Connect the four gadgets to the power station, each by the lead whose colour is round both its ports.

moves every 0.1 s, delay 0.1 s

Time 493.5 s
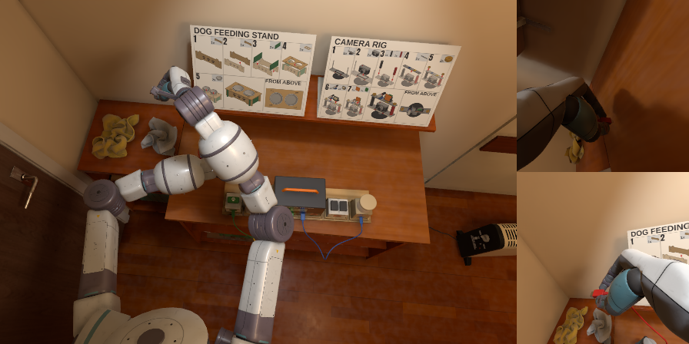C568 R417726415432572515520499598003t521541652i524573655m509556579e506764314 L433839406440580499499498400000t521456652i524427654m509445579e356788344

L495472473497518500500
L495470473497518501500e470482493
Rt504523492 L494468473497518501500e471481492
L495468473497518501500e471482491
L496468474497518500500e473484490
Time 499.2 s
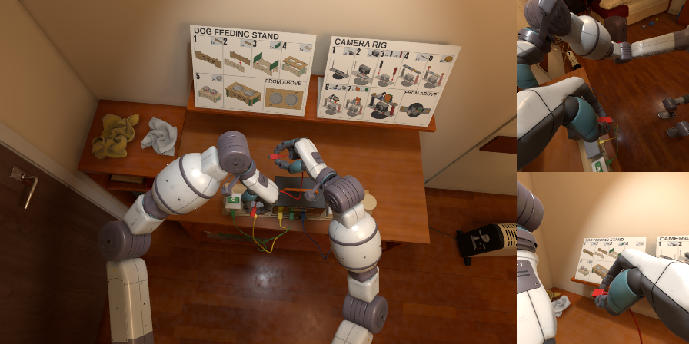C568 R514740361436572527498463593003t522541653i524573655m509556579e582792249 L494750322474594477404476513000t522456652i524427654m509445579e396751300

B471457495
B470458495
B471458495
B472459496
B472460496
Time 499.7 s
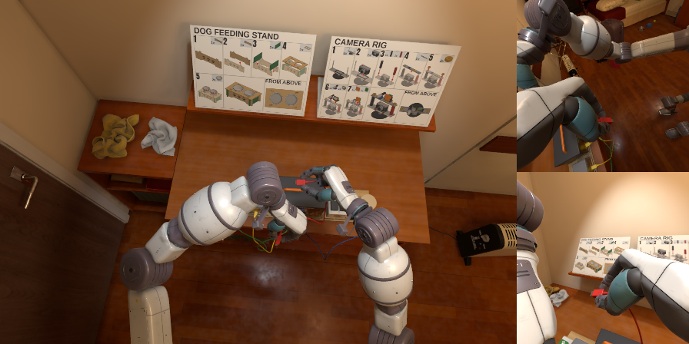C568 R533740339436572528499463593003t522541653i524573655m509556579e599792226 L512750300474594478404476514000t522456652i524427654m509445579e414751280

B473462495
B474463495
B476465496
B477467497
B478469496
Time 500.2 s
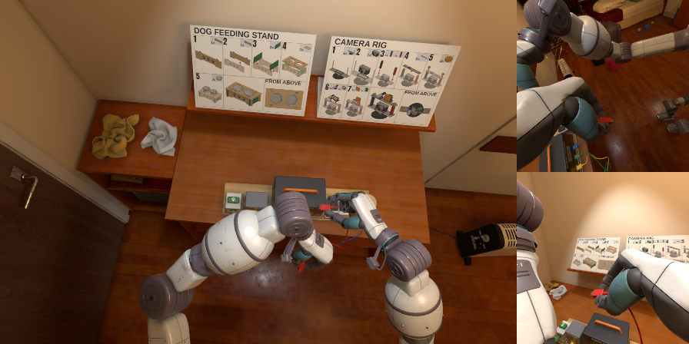C568 R550740319436571529501463593003t522541653i524573655m509556579e614792205 L528750281473594478404476516000t522456652i524427654m509445579e430751262

B480471496
B482473497
B484476498
B486479498
L499500501499500500500 B488483498
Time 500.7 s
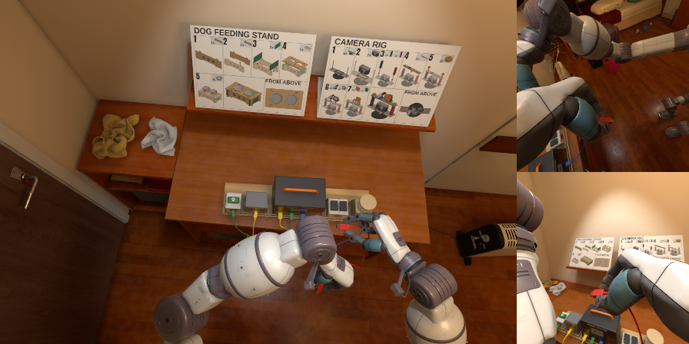C568 R563740304437571530502463593003t522541653i524573655m509556579e627792187 L541750266473594478404476517000t522456652i524427654m509445579e444751247

B490486498
Lt502491498 B492489499
B494492499
B497495499
hold
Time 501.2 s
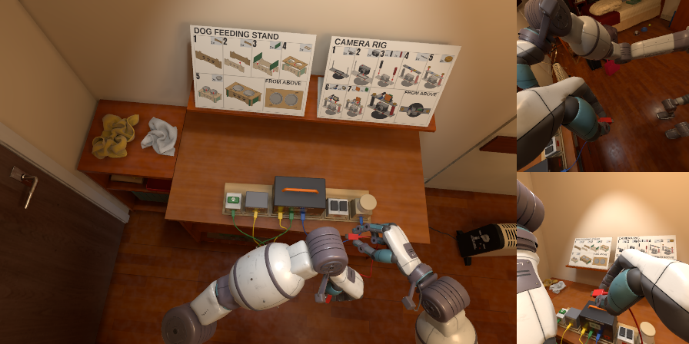C568 R567740298437571530502463593003t522541653i524573655m509556579e630792182 L545750260473594478404476518000t522456653i524427654m509445579e448751242

hold
hold
hold
hold
L500500499
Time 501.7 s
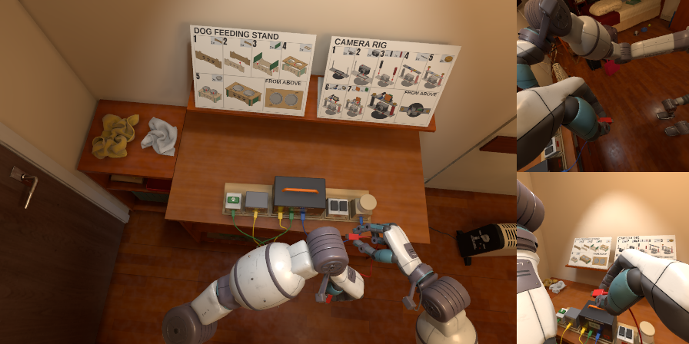C568 R567740299437572530502463593003t522541653i524573655m509556579e631792181 L545750260473594478404477518000t522456653i524427654m509445579e448751242

hold
hold
hold
hold
R498510501499505501500 L489506503499496497500
R497523503498510502500 L476512506497492494500
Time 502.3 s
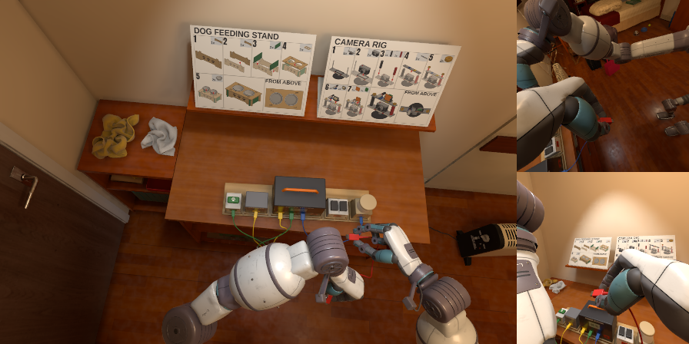C568 R567740298437572530502463593003t522541653i524573655m509556579e631792181 L545750260473594478404476518000t522456653i524427654m509445579e448751242

R493537506496516503500 L460520511495488491500
R490544508496520504500 L452523513495486488500e433532486
R490548508496522505500t503523492 L447526514495485487500e426533479
R491549507496523506500 L447526513496484486500
R491549506496523506500 L451531512496484487500
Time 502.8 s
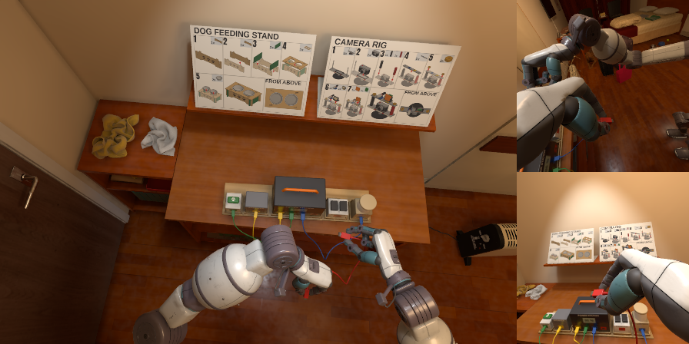C568 R565758302443570543530469590003t522541653i524573655m509556579e631804178 L527760265493595468400493499000t522456653i524427654m509445579e422764237

R491551507497523506500 L455536511496483487500
R491551508497524507500e477534500 L465545509496482488500e438529462
R490551508498524507500e474533501 L475551507497481489500e445525460
R491550507499524507500e470532502 L484555505497482490500e453521461
R491550507499524506500e466532502 L488556504498482491500
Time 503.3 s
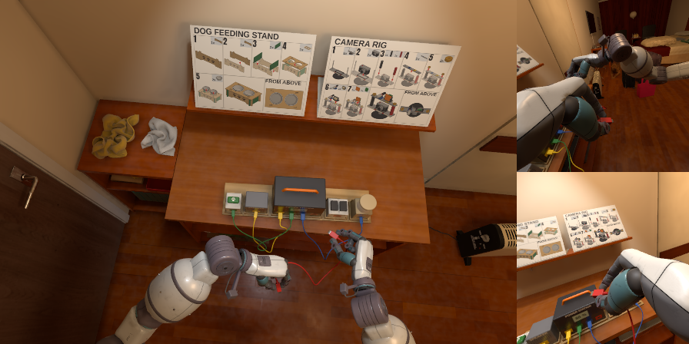C568 R561783306455566560567480572003t522541653i524573655m509556579e621822177 L509780270524591465406513469000t522456653i524427654m509445579e390779220

R491551508499524507500e463530503 L490558504498482491500
R490551509500524507500e461527503 L490558504499482491500
R489552509501524506500e459525502 L490558503500482490500
R489552508501525506500e456522503 L490557503501482491500
R489552508502525506500e455520503 L491558502501482491500
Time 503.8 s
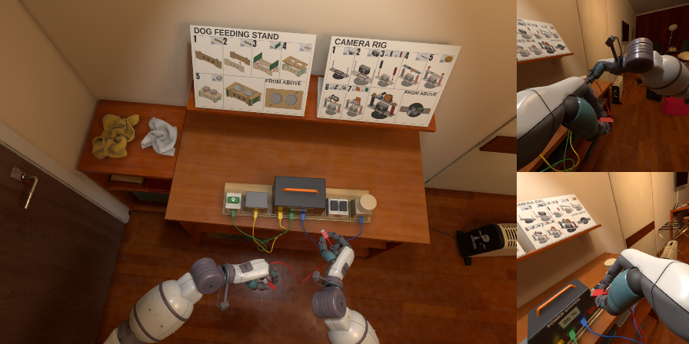C568 R558808310475561575591490539003t522541653i524573655m509556579e603837178 L504808273547584474423525442000t522456653i524427654m509445579e371786202

R490552509502525506500e456514505 L491558503501482491500
R490552509502523506500e468502508 L491558503502482491500
R490550508503521505500e483489513 L492555503503483492500t501490497
R495542505502514502500e499485511 L494546502503486493500
R499533502500506501500e505490506 L496536501502490495500
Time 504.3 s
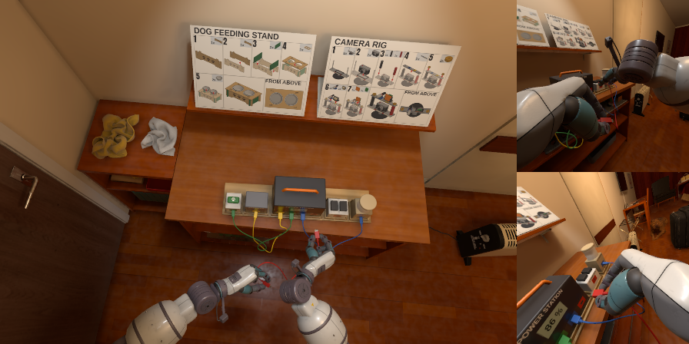C568 R553833314501556583600499500003t522541653i524573655m509556579e587841181 L499836276564576493449536422000t522456653i524427654m509445579e363787190

R501519501e504496501 L498521501502494497500
R500509500e501500500 L499509500
hold
L499500501
hold
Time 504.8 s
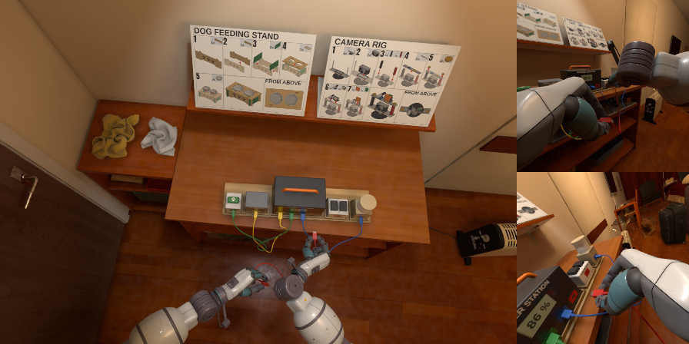C568 R553843315505556583600500494003t522541653i524573655m509556579e588839182 L498846276568573502458541419000t521456653i524427654m509445579e362788189

hold
hold
hold
hold
R500503509500502500500e497489508
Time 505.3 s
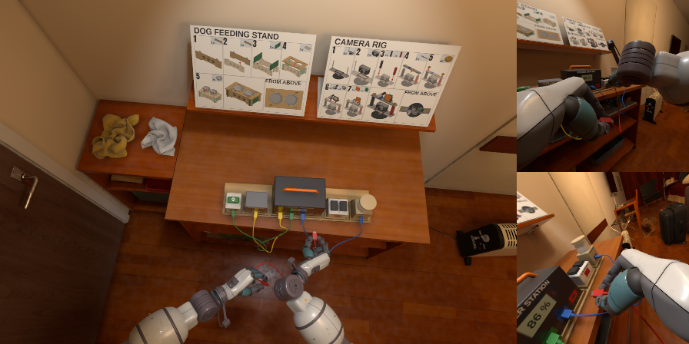C568 R553842315504556583600500495003t522541653i524573655m509556579e588839182 L498846276568573502458541419000t521456653i524427654m509445579e362788189

R501506520500503501500e494478516
R501507530499504501500e490468522
R501508532499504501500e487464523
R501505527499503501500e488466521
R501502520e492473515
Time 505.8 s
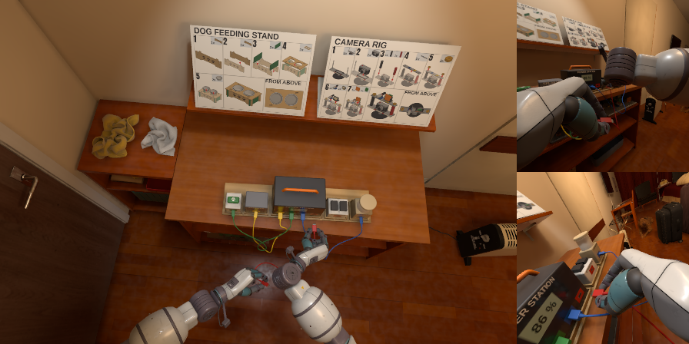C568 R554845325508556582599501489003t522541653i524573655m509556579e584828190 L498846276568573502458541419000t521456653i524427654m509445579e362788189

R501500510e497485508
Re500494503
hold
hold
hold
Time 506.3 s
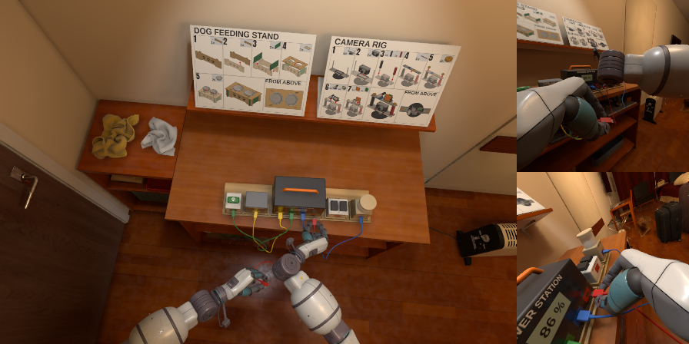C568 R555846330509557582599501488003t522541653i524573655m509556579e582821194 L498846276568573502458541419000t521456653i524427654m509445579e362788189

hold
hold
R499500500
hold
hold
hold
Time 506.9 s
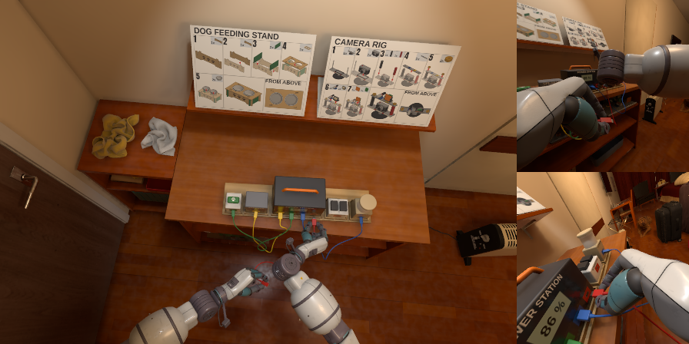C568 R554846331509557582599502488003t522541653i524573655m509556579e582821194 L498846276568573502458541419000t521456653i524427654m509445579e362788189

R500500505500501499500e496493503
R500499508e493489506
R499499509e493487506
R500500506e497489505
R501499505e499490504
R501499504e500491504
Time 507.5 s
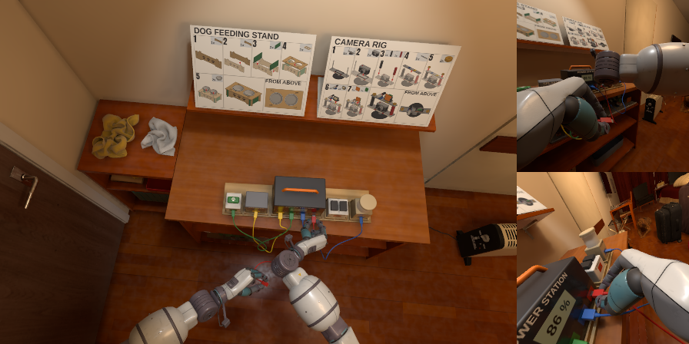C568 R554846334510557582599501487003t522541652i524573655m509556579e580816196 L498846276568573502458541419000t521456653i524427654m509445579e362788189

hold
R500500502
hold
hold
R500501504500501502500t505524492i505473489
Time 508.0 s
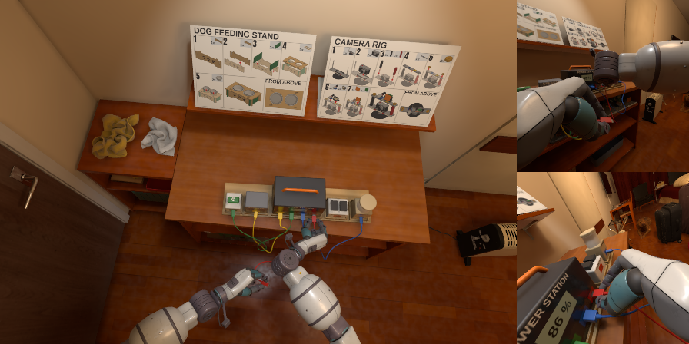C568 R555846334510557582599501487003t521541652i524573655m509556579e580814197 L498846276568573502458541419000t521456653i524427654m509445579e362788189

R500501506500502503500e493492504
R499501507500503504500e492488505
R500500507501503504500e493488505
R500501508500502504500e492489505
R500500508500502503500e492489504
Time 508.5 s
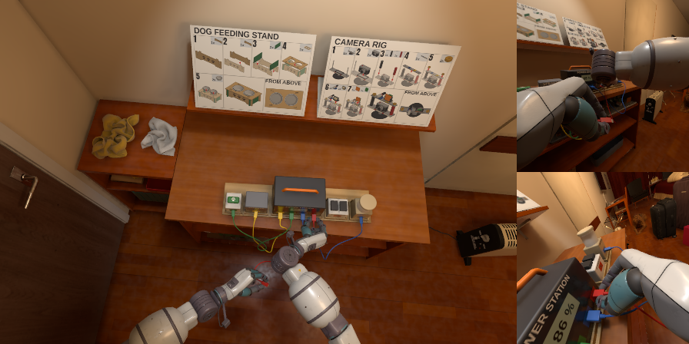C568 R555846336510557581598507483002t520542652i524573655m509556579e577810199 L498846276568573502458541419000t521456653i524427654m509445579e362788189

R500500507500501502500e493490504
Re496492503
R500501503500499499500t508524491
R500501501500498497500t505524491 Lt503490497
R500501501
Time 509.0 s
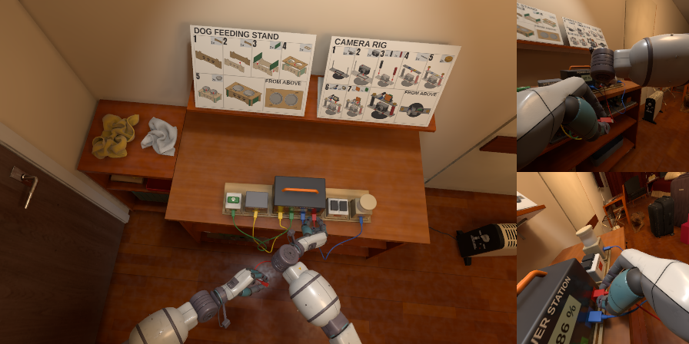C568 R555846336511557581598507483002t520542652i524573655m509556579e578808199 L498846276568573502458541419000t521456653i524427654m509445579e362788189

hold
hold
hold
R499501502500499500500
Le500506498
hold
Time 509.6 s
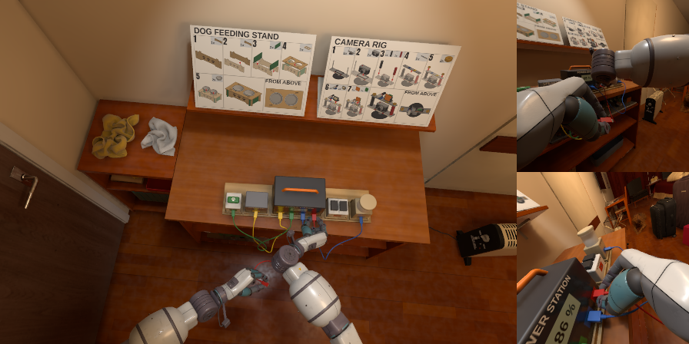C568 R555846336510557581598506484002t519542652i524573655m509556579e579808199 L498846276568573502458541419000t522456653i524427654m509445579e362789189

Le500509497
hold
Le499509496
Le499510496
Le500512496
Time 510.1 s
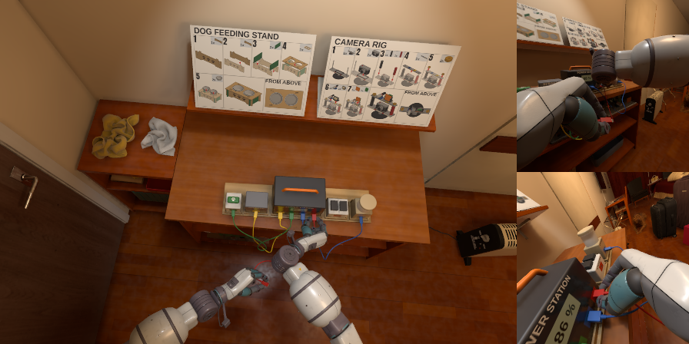C568 R555846336510557582598506484002t519542652i524573655m509556579e579808199 L498846276568573502458541419000t522456653i524427654m509445579e362791188

Le500511496
Le500510496
Le500510496
Le500511496
Le500513495
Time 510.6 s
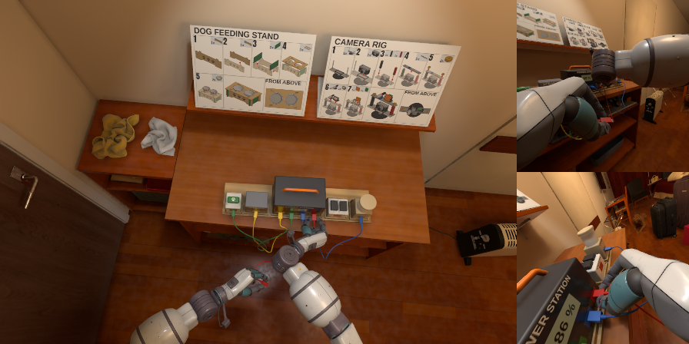C568 R555846336510557582598506484002t519542652i524574655m509556579e579808199 L498846276568573502458541419000t522456653i524427654m509445579e362797186

Le501514495
Le500513494
Le501515494
Le502518494
L499500501e502516494
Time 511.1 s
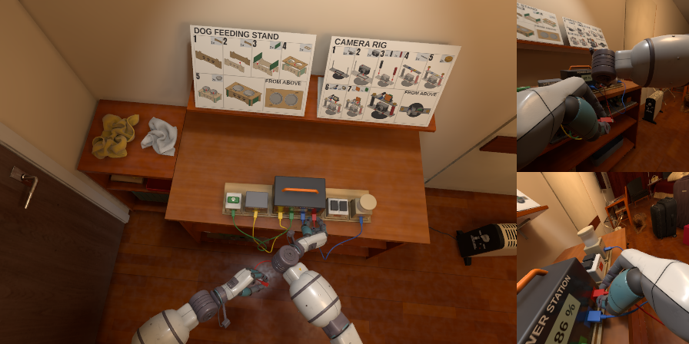C568 R555846336510557582598506484002t519542652i524574655m509556579e579808199 L499846276568573501458541419000t522456653i524427654m509445579e363806183

hold
hold
hold
R500501500t502517495i503480493 Lt501490497
R501501499t501505499i501494499
Rt500499500i500501500
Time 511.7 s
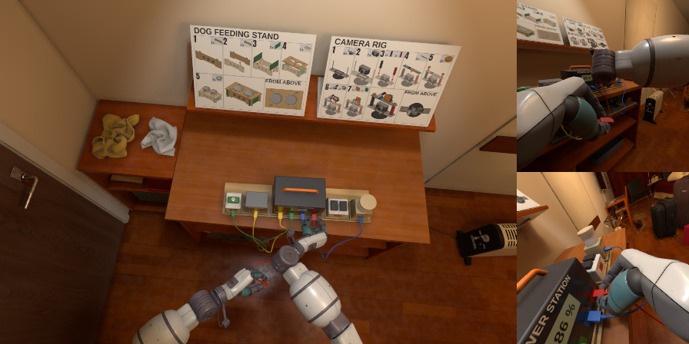C568 R555846336510557582598506484002t519542652i524574655m509556579e579808199 L498846276568573501458541419000t522456653i524427654m509445579e363808182

hold
Ri500501499
R500500499t500500499 L501500500500499500500
R500496495t500498500i500503500 L504500502499497500500
R499492490t500496500i499504500 L508499503498495500500e504506503
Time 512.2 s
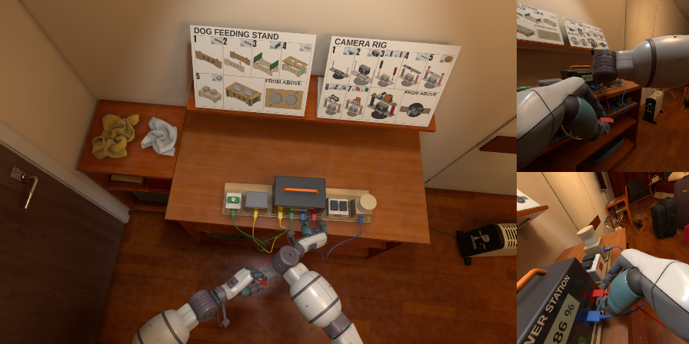C568 R555846336510557582599506484006t519539652i524576655m509556579e580808199 L498846276568573502458541419000t521456653i524427654m509445579e363808182

R499490486 L510499503498494500500e506514502
R499489485t501498500i500503500m500500502 L511498504499493500500e509523500
R498483482i500501500m500500505 L514499506498490500500e516541497
R498473479t502500501m500499505e523491497 L518497510497487499500e526555497
R504464474499496499500t501500501m500499509e536488494 L525497512496483499500e537564500
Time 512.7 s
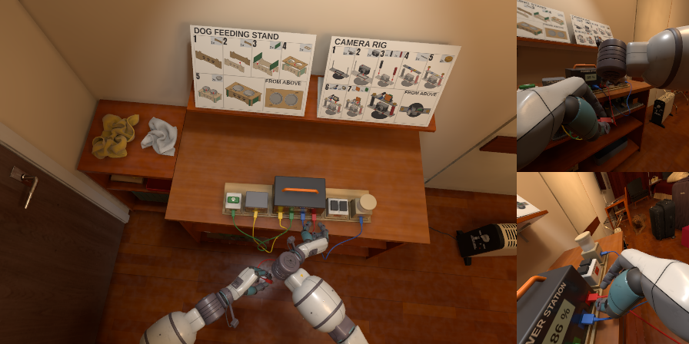C568 R554840329510557582599506484012t520536652i524580655m509555581e587808197 L503845279568573507468538413000t521456653i524427654m509445579e367817182

R512458470497491499500m500500506e550486489 L531496514496479498500e546561508
R524461466495484499500m500501505e569486478 L535494516496476498500e555558513
R533467463494478498500m500500503e581486468 L536494516496475497500e565559514
R538472461494475497500m500500503e585485459 L536494517496475497500
R538472460494473496500e581483453 L536496516496475497500
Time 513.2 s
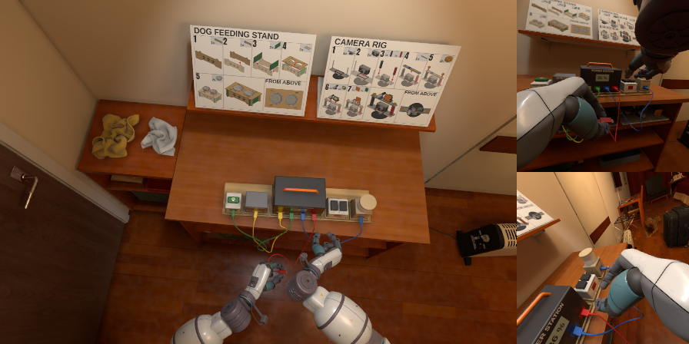C568 R561822313496561579600503503011t521536653i523580655m509555590e615802189 L518843286565572525502531405000t521456653i524427654m509445579e390846186

R537471460494473496500m500500502e575480449 L536496516496476497500
R537472460494473495500e568479446 L537496516496476496500
R536472460495474495500e563476443 L537496516497475496500
R536471461496474495500e556477441 L538496516497475496500
R536472461496473495500e550475440 L538496516498475496500
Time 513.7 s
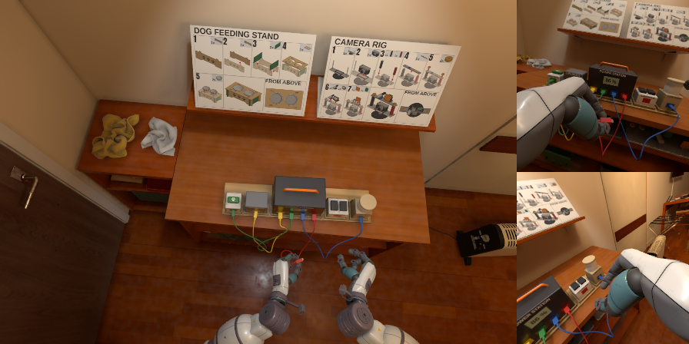C568 R579808290466570563587497549011t521536653i523580655m509555593e655790158 L537841296555569547546522414000t521456653i524427654m509445579e439868193

R536472461496473494500e544475439 L539496516498475496500
R536471461497473494500e538476440 L539497515498475495500e576493515
R536470461498474494500e532477442 L540496516499476495500e565481523
R536472461499474494500e526479445 L538497517500476495500e563477522
R535472462499474493500 L538496517500476495500e569476516
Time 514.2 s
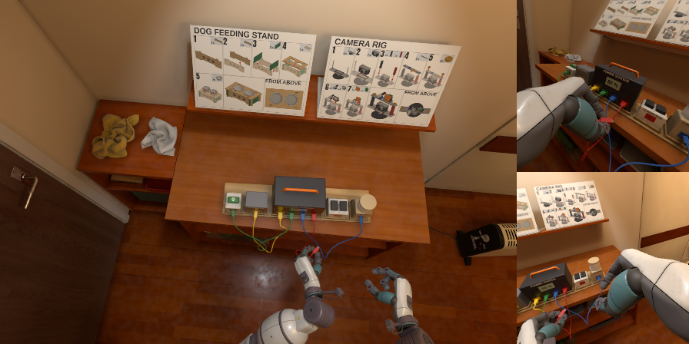C568 R594796272452577542560493580011t521536653i523580655m509555593e670780135 L553839304539567563577514437000t521456653i524427654m509445579e469866199

R535472462500474493500 L539497516500475495500e574473510
R535471462500474494500 L540497516500475495500e573467510
R535471462501474494500 L540497517501476495500e564457516
R533473463501475494500 L537500516501478496500e553450521
R528477469501479495500 L525510511501485497500e531462517
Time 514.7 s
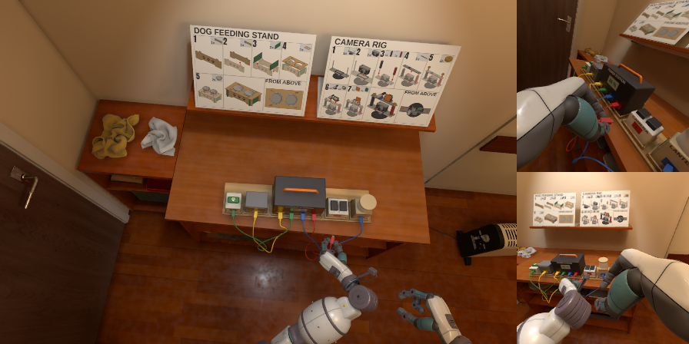C568 R611782251448583520519488597011t521536653i523580655m509555593e678773112 L571837313516563576597506475000t521456653i524427654m509445579e503851205

R521482476501483497500 L512519505500492498500e511481509
R512490487501490498500 L502518502e499496504
R504495495
hold
hold
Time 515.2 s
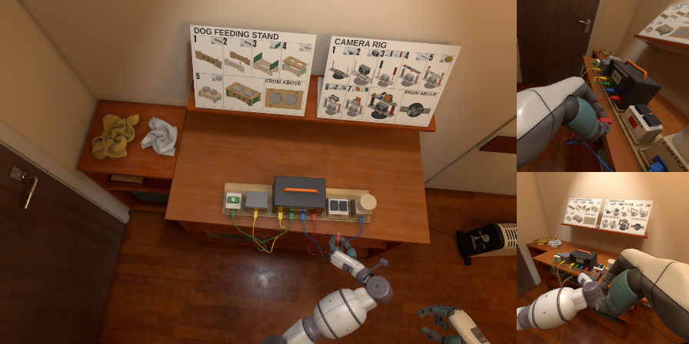C568 R620774240450586510495485599011t521536653i523580655m509555593e679772106 L577842316506561579599503490000t521456653i524427654m509445579e511841210

hold
hold
hold
hold
L501503509500498499500e502490507
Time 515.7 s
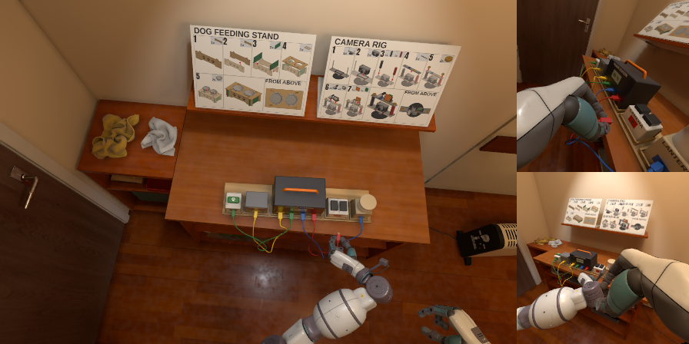C568 R620774240450586510495486599011t521536653i523580655m509555593e679772106 L578842316506562578599503490000t521456653i524427654m509445579e511841210

L503505520500497497500e505479513
L503506530499496496500e508468518
L504507532499496496500e510464518
L503505527499497497500e508467516
L502502520e505474512
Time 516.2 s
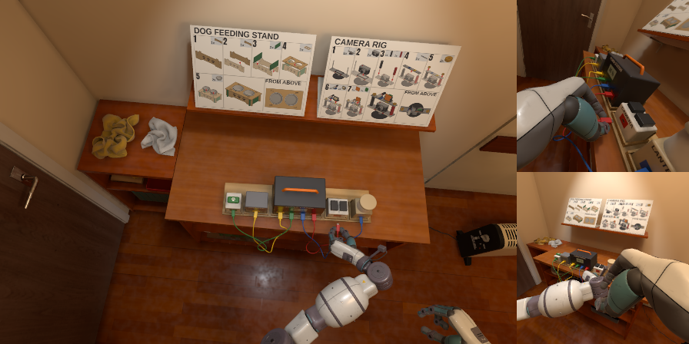C568 R620774240450586510495486599011t521536653i523580655m509555593e679772106 L579845328504562579600499496000t521456653i524427654m509445579e514830216

L501500511e501486507
hold
hold
L500499500
hold
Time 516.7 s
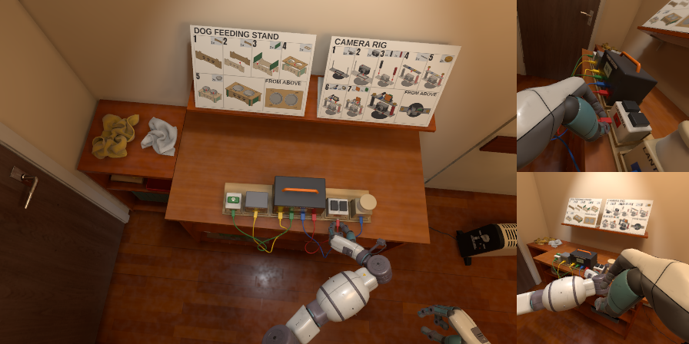C568 R620774240450586510495486599011t521536653i523580655m509555593e679772106 L579845331504562578600498497000t521456653i524427654m509445579e516823219

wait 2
L499500501499500500500
L499499503498499500500e501491504
L499499505e502487505
L500499507e502487505
L500500507e502490504
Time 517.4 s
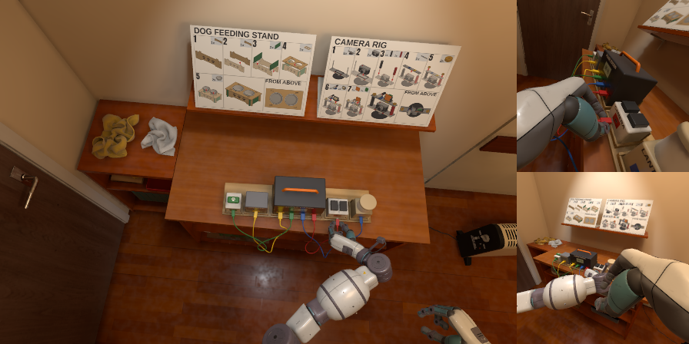C568 R620774240450586510495486599011t521536653i523580655m509555593e679772106 L579845333504563577600497497000t521456653i524427654m509445579e516820221

L501500506e501491504
L501499505e501491503
L500500504e501492503
hold
hold
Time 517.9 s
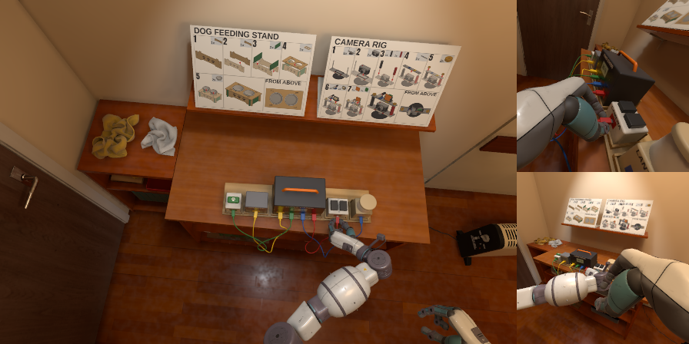C568 R620774240450586510495486599011t521536653i523580655m509555593e679772106 L579844335503563577600498498000t521456653i524427654m509445579e517815222

hold
hold
hold
hold
hold
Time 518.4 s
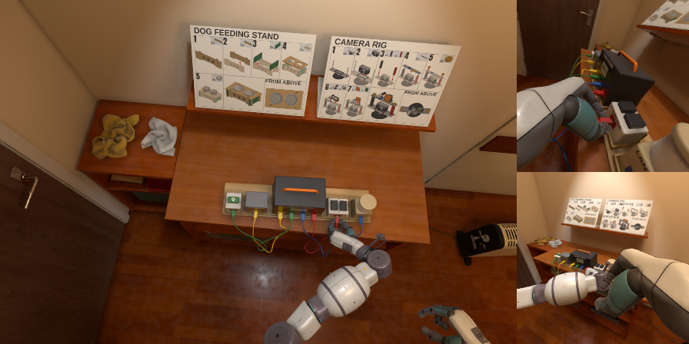C568 R620774240450586510495486599011t521536653i523580655m509555593e679772106 L579845335503564577600497498000t520456653i524427654m509445579e517815222

hold
Lt504490497
hold
hold
hold
hold
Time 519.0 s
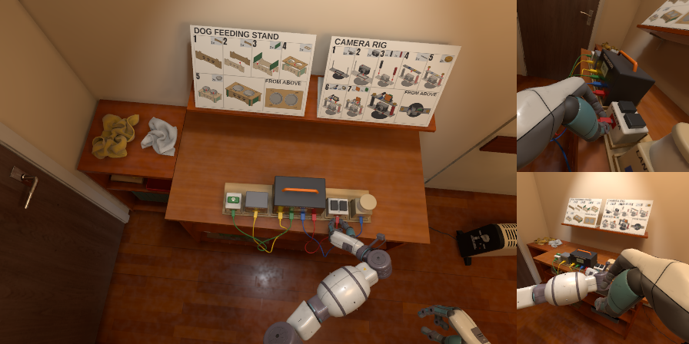C568 R620774240450586510495486599011t521536653i523580655m509555593e679772106 L579845335504564577600497498000t521456653i524427654m509445579e517815223

hold
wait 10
L501500504500498497500
L501500505500495494500e509488500
L501500507500494493500e512483501
L501500506499494493500e511483501
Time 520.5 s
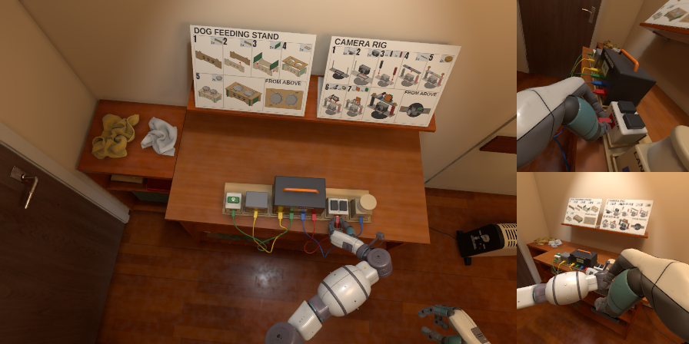C568 R620774240450586510495486599011t521536653i523580655m509555593e679772106 L579845336504563577600494501000t522456653i524427654m509445579e518813222

L501500505499496494500e508487501
L500500502e503492502
L499501499500502502500e494498504
L499501497500505506500e488502507
L500501498500504506500
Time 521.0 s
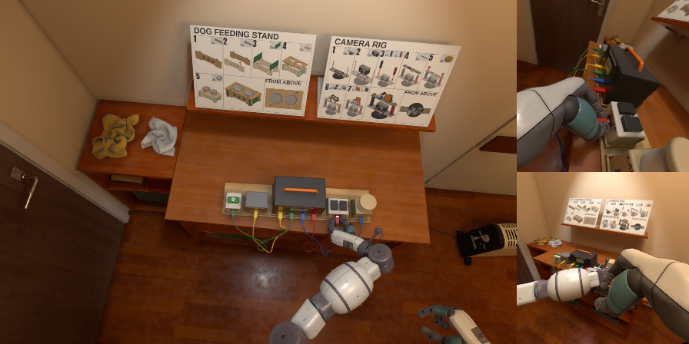C568 R620774240450586510495486599011t521536653i523580655m509555593e679772106 L579844337504564577599487506000t522456653i524427654m509445579e520808223

L500500499
hold
hold
hold
hold
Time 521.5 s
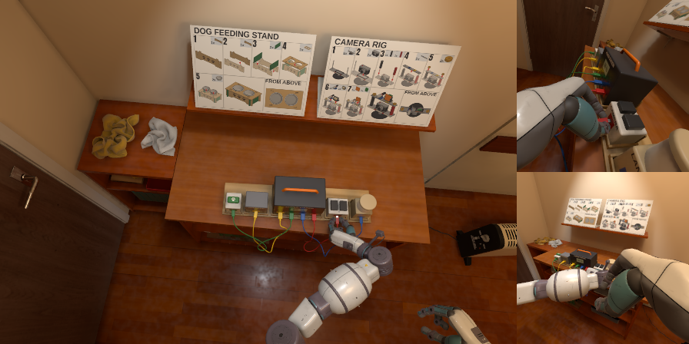C568 R620774240450586510495486599011t521536653i523580655m509555593e679772106 L579845336503564577600492502000t523456653i524427654m509445579e518809224

hold
L499501497502501501500
L499503494504501501500e487508503
L498508493507502503500e485511503
L499511495510502504500
